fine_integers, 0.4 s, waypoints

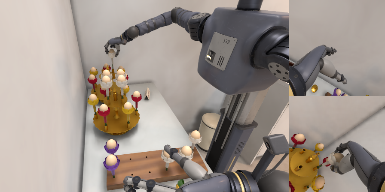R 467 -613 336, 18 -32 -93, 86 -41 30, 45, tips 15 17 125, 23 78 125, 6 77 125, -10 42 59, -22 40 54. L 479 323 407, 54 -83 -16, -84 -53 -10, 96, tips 15 12 123, 21 -106 124, 4 -106 125, -13 -107 122, -28 -104 102. Base. Camera 554 507 691, -24 -81 -53, -96 26 3
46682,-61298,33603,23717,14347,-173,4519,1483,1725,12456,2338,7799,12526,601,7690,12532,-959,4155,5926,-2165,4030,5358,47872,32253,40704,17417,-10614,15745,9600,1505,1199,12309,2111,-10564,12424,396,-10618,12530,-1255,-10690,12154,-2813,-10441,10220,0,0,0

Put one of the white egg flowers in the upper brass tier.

46576,-61002,31903,23711,14346,-172,2993,1583,2328,12357,2338,7399,12526,601,7288,12531,-972,4107,6003,-2122,4051,5427,47874,32239,40708,17414,-10616,15748,9600,1502,1195,12310,2112,-10563,12425,395,-10616,12531,-1257,-10692,12153,-2814,-10440,10221,-12,-6,0
